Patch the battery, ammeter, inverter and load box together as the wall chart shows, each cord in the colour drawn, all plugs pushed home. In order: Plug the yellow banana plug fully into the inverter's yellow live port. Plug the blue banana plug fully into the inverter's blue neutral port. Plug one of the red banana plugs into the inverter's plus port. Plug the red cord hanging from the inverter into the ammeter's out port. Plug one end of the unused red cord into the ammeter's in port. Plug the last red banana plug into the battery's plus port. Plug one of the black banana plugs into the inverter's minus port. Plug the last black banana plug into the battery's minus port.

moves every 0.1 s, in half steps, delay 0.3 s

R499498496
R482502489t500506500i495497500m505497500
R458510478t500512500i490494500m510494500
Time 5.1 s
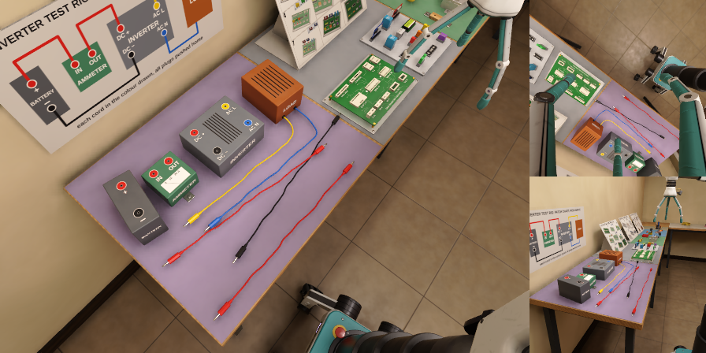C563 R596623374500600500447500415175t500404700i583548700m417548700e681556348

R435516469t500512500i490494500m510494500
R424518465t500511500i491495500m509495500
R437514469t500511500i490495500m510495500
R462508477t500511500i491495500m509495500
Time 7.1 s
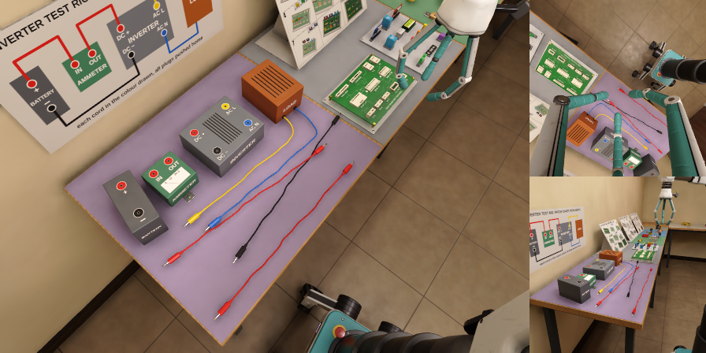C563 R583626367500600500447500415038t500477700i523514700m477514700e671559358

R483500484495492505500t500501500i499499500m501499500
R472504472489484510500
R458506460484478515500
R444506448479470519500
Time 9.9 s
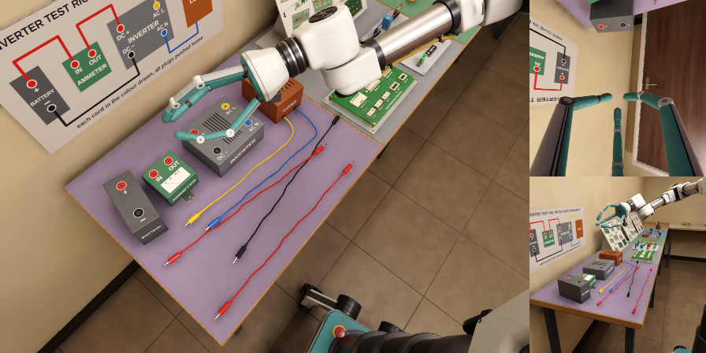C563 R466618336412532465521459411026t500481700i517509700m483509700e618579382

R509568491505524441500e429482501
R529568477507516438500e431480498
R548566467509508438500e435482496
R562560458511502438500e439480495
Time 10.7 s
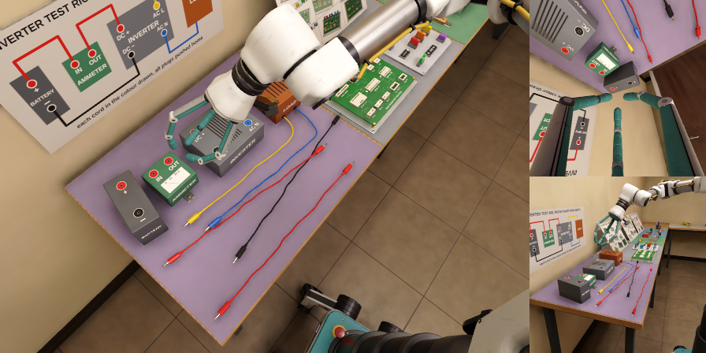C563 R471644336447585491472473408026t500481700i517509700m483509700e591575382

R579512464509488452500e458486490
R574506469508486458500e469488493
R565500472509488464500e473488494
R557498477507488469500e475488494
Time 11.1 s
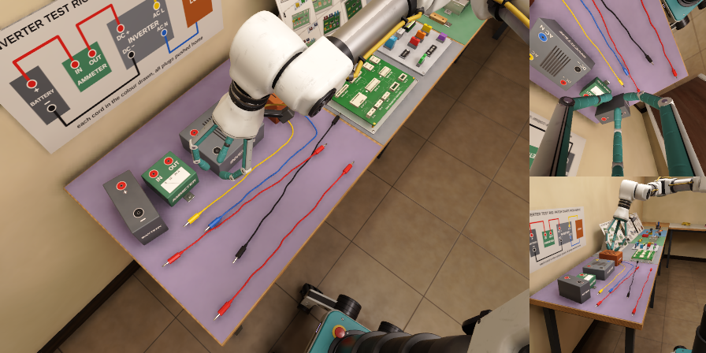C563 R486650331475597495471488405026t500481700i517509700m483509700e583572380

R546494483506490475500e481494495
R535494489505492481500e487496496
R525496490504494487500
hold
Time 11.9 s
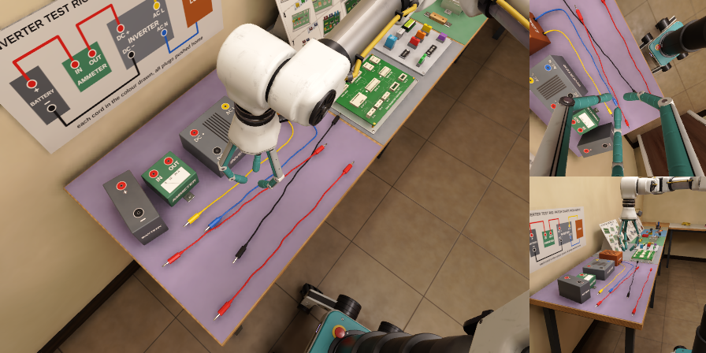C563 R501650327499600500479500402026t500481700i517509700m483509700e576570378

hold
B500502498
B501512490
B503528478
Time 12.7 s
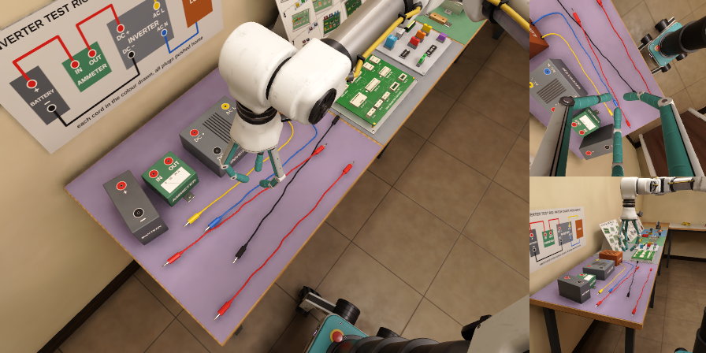C563 R501650325499600499473499404026t500481700i517509700m483509700e576569370

B502517485
hold
hold
hold
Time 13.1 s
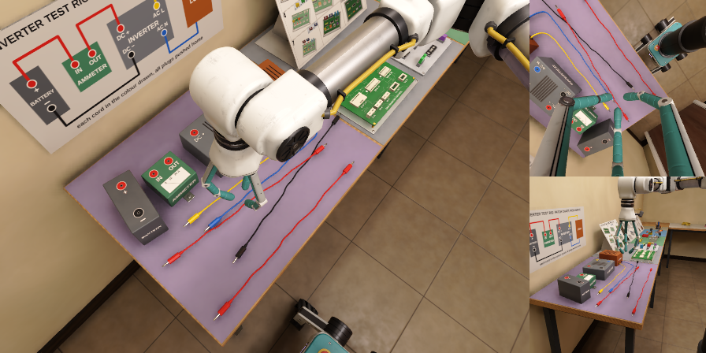C563 R494649316501600501465501406026t500481700i517509700m483509700e578570358

hold
hold
hold
hold
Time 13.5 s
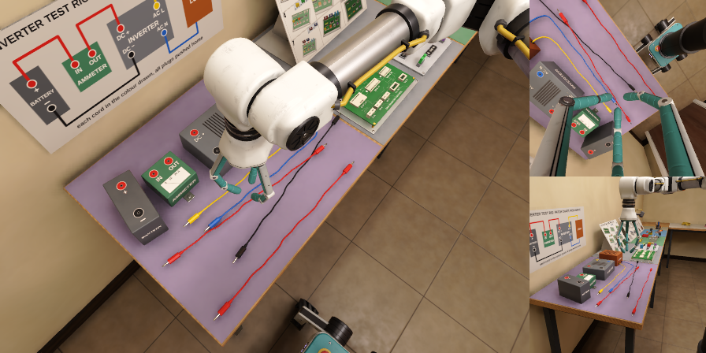C563 R499650321500600499465499406026t500481700i517509700m483509700e581570360

R497496492
hold
hold
hold
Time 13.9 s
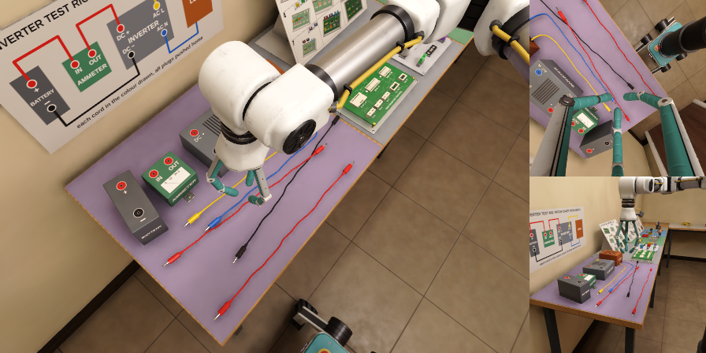C563 R496650318500600500465500406026t500481700i517509700m483509700e578570359

hold
R496498499
R472504502
R441512509500502500500
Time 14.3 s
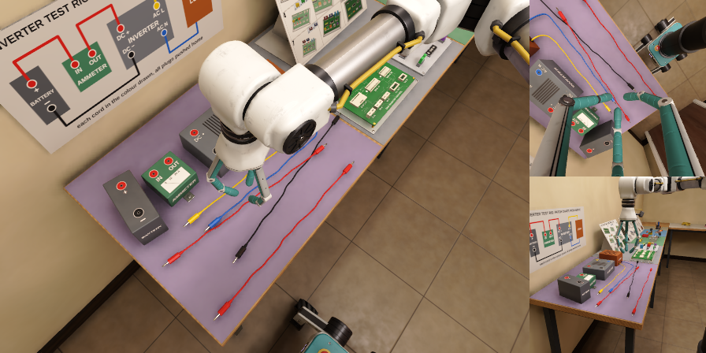C563 R497650319500600500465500406026t500481700i517509700m483509700e579570359

R403534517500506500500
R378554524500508500500
R366576526502510500500
R366590526502512502500e390546456
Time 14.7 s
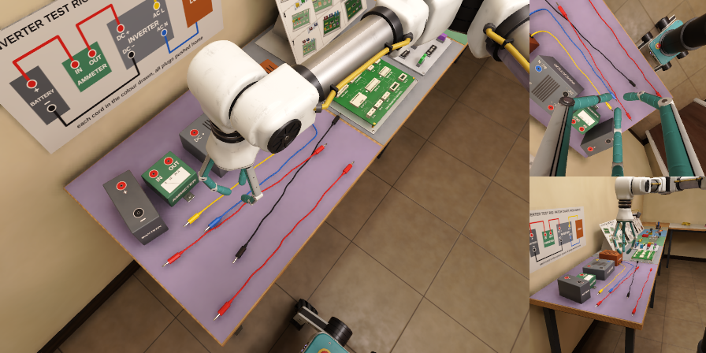C563 R489652321500600499464500407026t500481700i517509700m483509700e572571357

R378604524502512502500
R396608522502510502500
R425600515
R453584509503504504500
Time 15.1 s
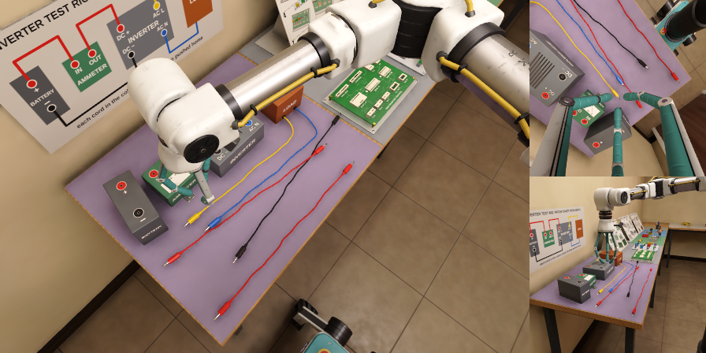C563 R469664324501600499459500409026t500481700i517509700m483509700e558576352

R476554504
R492528501
R498510498
hold
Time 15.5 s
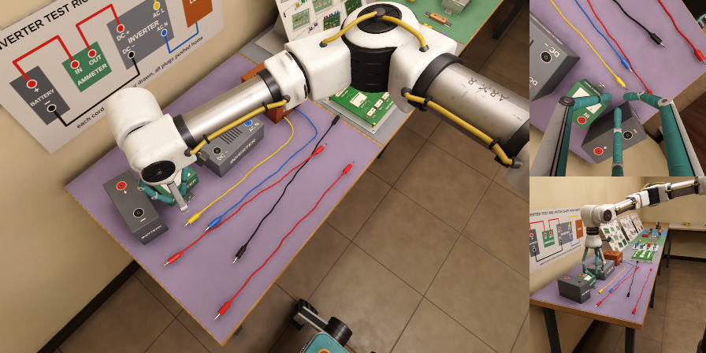C563 R456681327501600500455500410026t500481700i517509700m483509700e544587343

R500498498500500500500
hold
hold
hold
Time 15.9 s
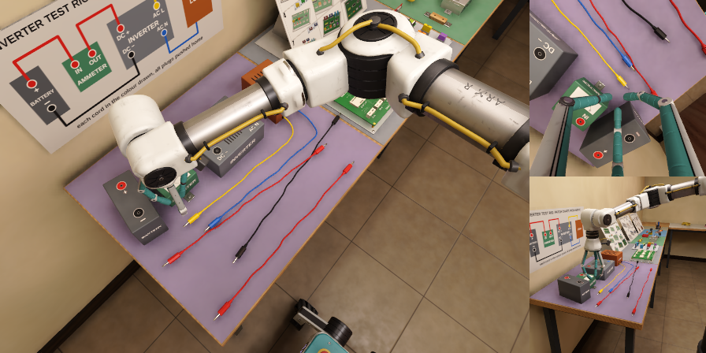C563 R456683327500600500455500411026t500481700i517509700m483509700e544588343

R514520496
R527544494500498500500
R537568492500496500500e521530505
R537576492500494500500
R527572494
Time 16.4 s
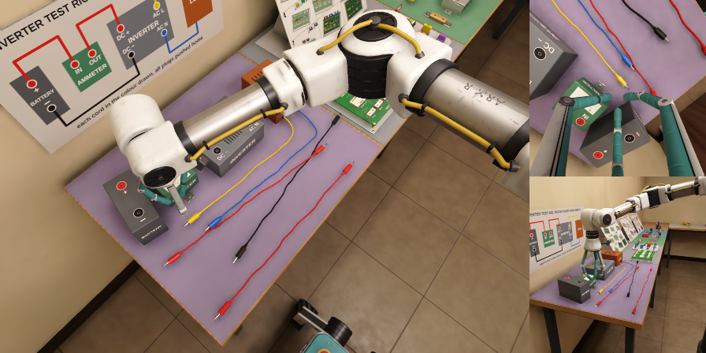C563 R457684327500600500455500411026t500481700i517509700m483509700e545589343

R519562495
R510548497
R503534495
R501526496
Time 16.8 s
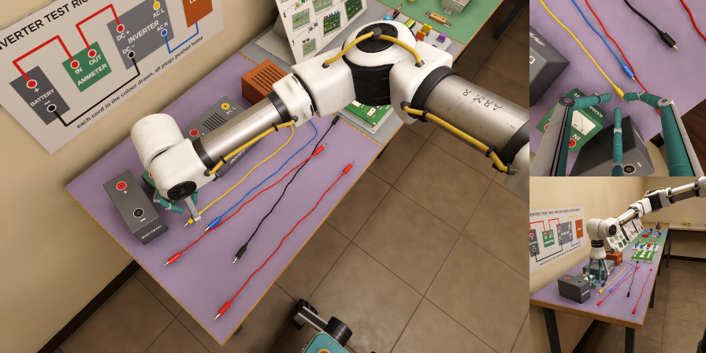C563 R463697327500600500458500409026t500481700i517509700m483509700e548595343

R500518498
R500510498
hold
Ri499500500
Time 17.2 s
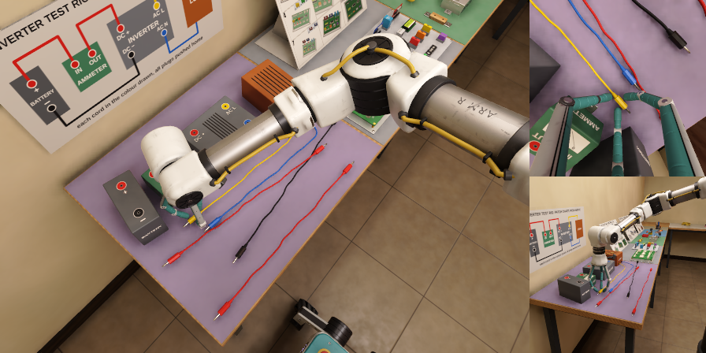C563 R463703326500600500458500409026t500481700i517509700m483509700e548598342

hold
hold
Rt500506500i495498500m505497500
hold
hold
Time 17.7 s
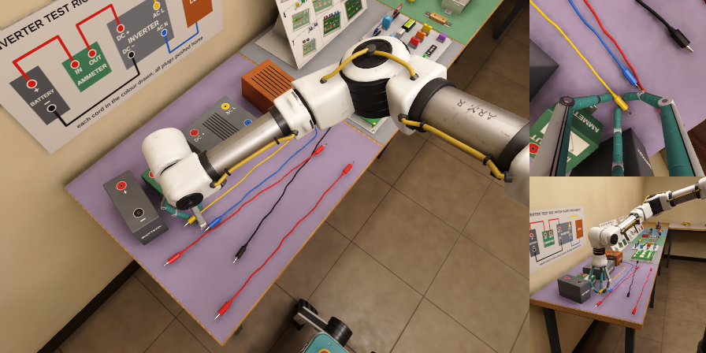C563 R463703326500600500458500409026t500481700i517509700m484509700e548598342

Rt500506500i495497500m505497500
Rm505497500
Rt500501500i494497500m505497500
Ri499499499m505497499
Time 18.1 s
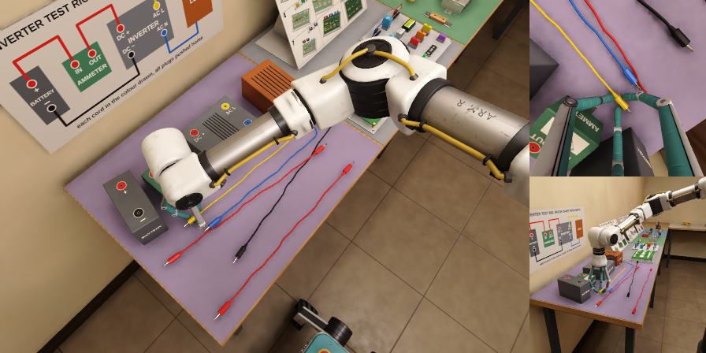C563 R463703326500600500458500409019t500486700i515508700m486508700e548598342

Rt500503499i497498499m502499499
Rt500508497i492496497m506497497
Rt500512496i487493495m511494495
Rt500513495i484490494m514493494
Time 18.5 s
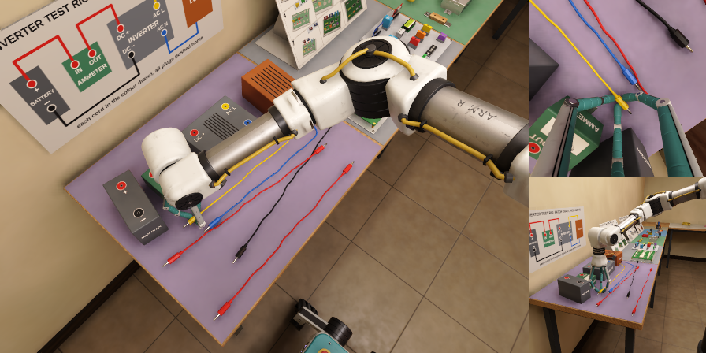C563 R463703326500600500458500409014t500487700i514508700m491505700e548598342

Rm512495496
R502498498t500510497m510497497
R502490498i485489495m510498497
R502474498
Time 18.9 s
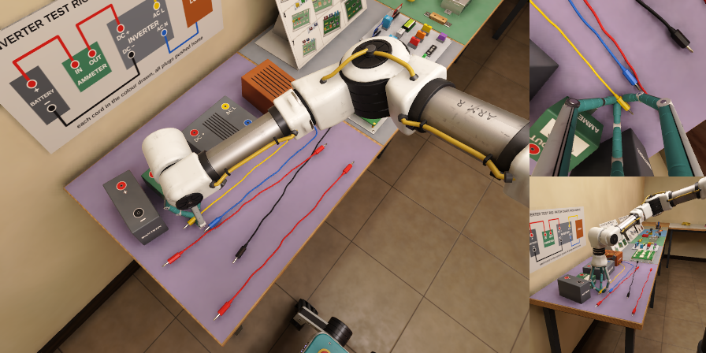C563 R463703326500600500458500409008t500492698i514509699m494502698e548598342

R502454502
R506432511507492505500
R514412528516480512500i485487494m511499497e542446538
R523406543525466518500
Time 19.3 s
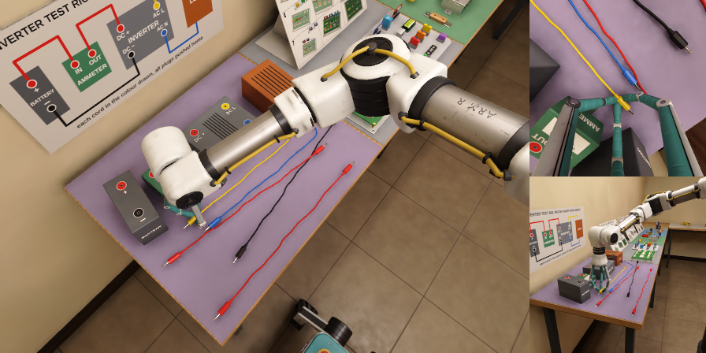C563 R463700327500600500458500409008t500492699i514509700m494502698e549597343

R530410554534456523500
R533424560542448524500
R534436562546446523500
R532448562550448521500
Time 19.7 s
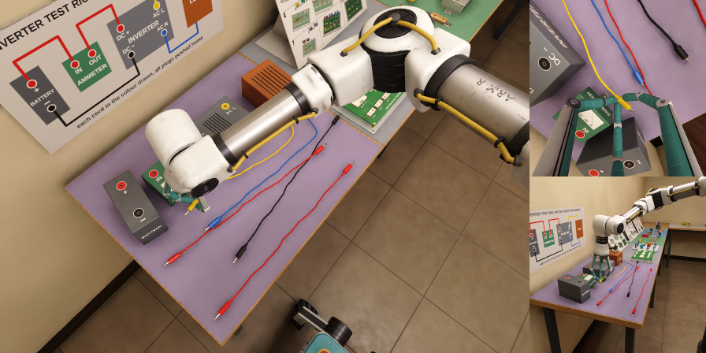C563 R466686334490599511473508404008t500492699i515508700m495503698e558588350

R532456562551450519500
R530462562555450516500t501508497i483488493m510499497
R530468562557452514500
R530472562560454511500
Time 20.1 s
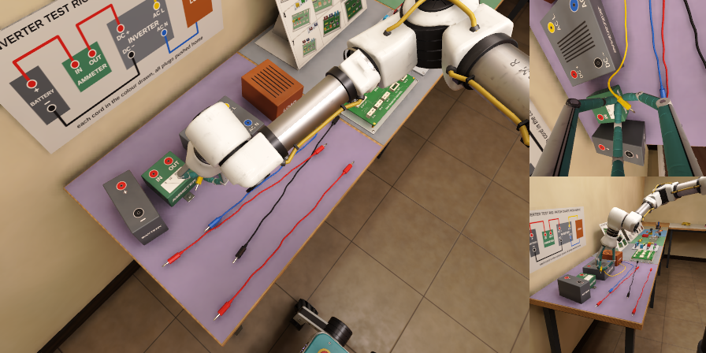C563 R469676347471590531499533405008t500492699i515508700m495503698e572583356

R530476564562458509500e568504508
R528480567566460506500t501508497m509500497
R527484571568462506500t500507498i485493495m511493495
R527488575569466504500t500507498m509491495e560530497
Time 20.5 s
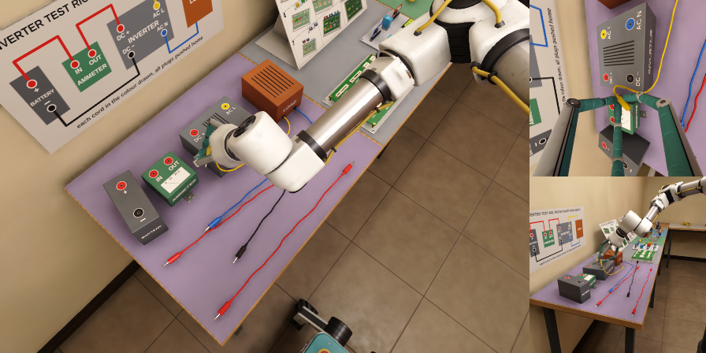C563 R473671359453574549519562424003t500495698i512505699m495503699e584584358

R526492577569470502500t500495502i503505502m496498501e558540493
R518496554551480500500t500501502i498502502m500497501
R510496529
Rt500504500
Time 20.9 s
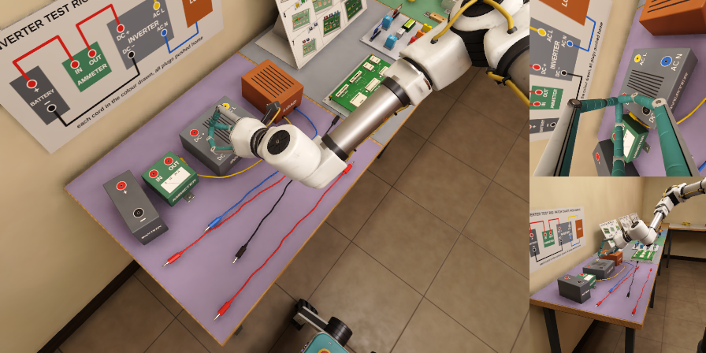C563 R476667373440551562529586458000t500495698i508502698m497504698e593587358

Ri496497500m503497500
Rt500505498i496497498m504496498
Rt500506498i494496497m506495497
R513494490482506499500t500503498i497498497m503497497
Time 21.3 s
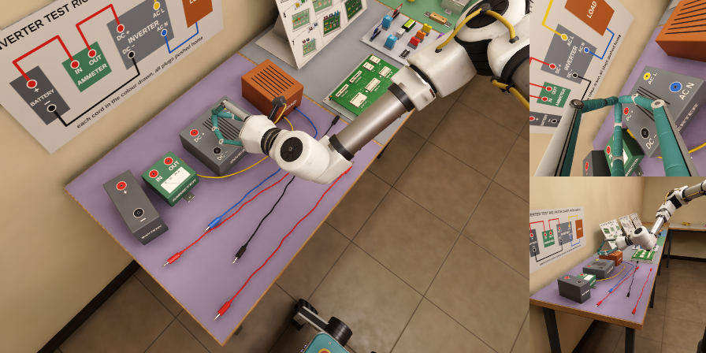C563 R477667377437543565531590470000t500495700i506504700m495504700e595590358

R529492479457516494500t500494499i504503499m495502499
R543492475432528492500t500485500i511506500m488506500
R549500474417536488500t500485501i512507501m487507501
R548508481412546483500
R544516485412552479500t500497500m496502500
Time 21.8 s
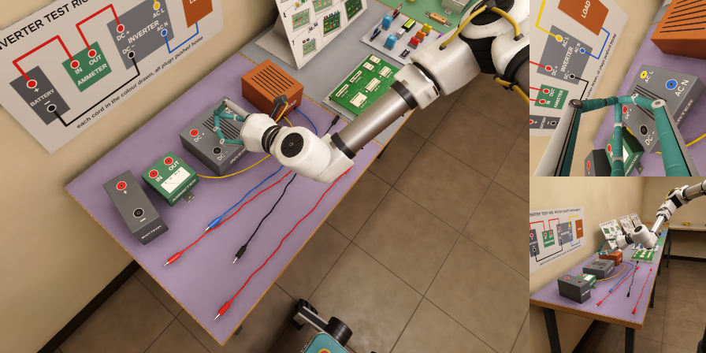C563 R480667376441553562530585457004t500492699i508505698m493504699e599586359

R541522488415558472500e473440508
R537528490418562468500
R535536493424564463500
R536546495429566458500
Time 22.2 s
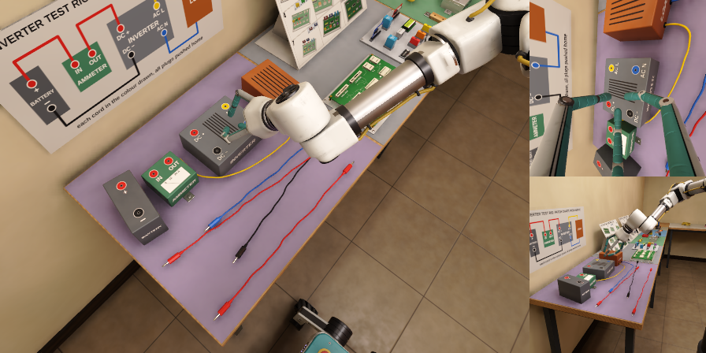C563 R490671373462583541520550416030t500479700i518511700m482511700e600577360

R533554491446552464500
R525554488466532477500
R519544489484516488500
R513526494
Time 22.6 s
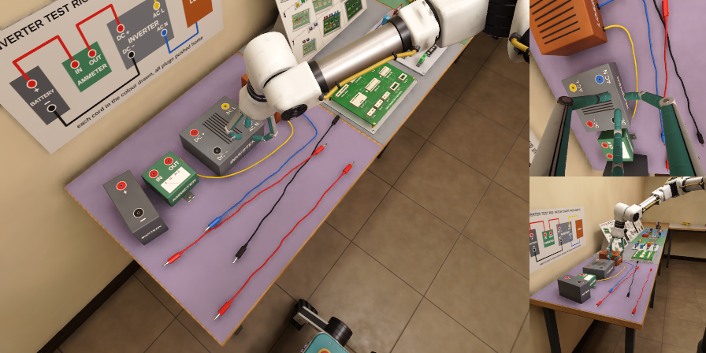C563 R498679371492599510491509401030t500479700i519511700m481511700e588573360

R508512497
hold
hold
hold
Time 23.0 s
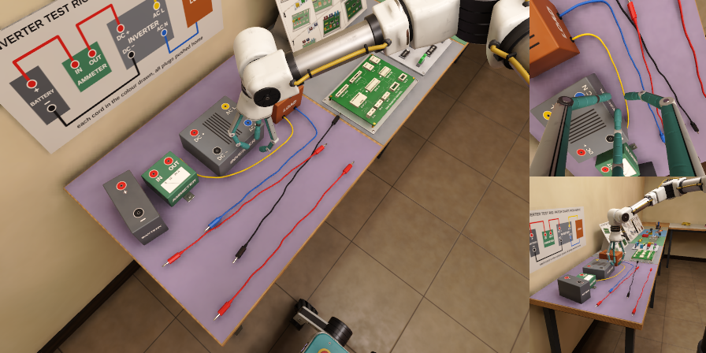C563 R501686370500600500482500402030t500479700i519511700m481511700e585576360

R502526490
R502554484
R503570481e485532494
R500566486e479532493
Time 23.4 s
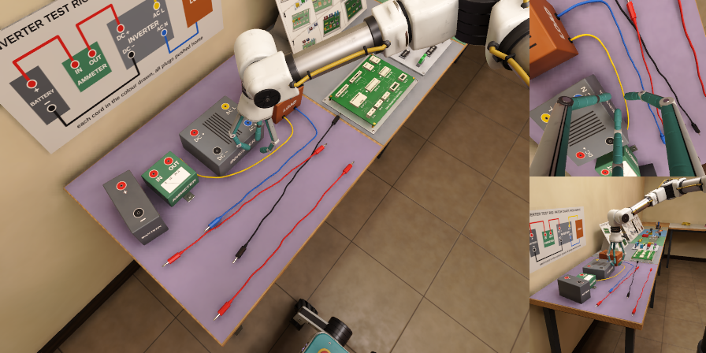C563 R501687370500600500481500402030t500479700i519511700m481511700e585576360

R501552492e485524494
R501540496502500500500
R501526496
R501516496
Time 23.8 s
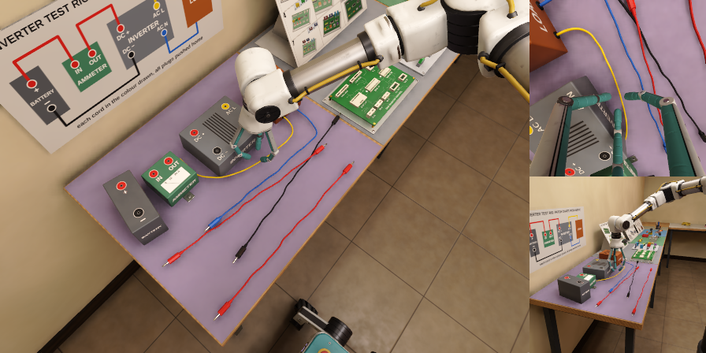C563 R502698368500600500481500402030t500479700i519511700m481511700e582582358

hold
R500502498
hold
hold
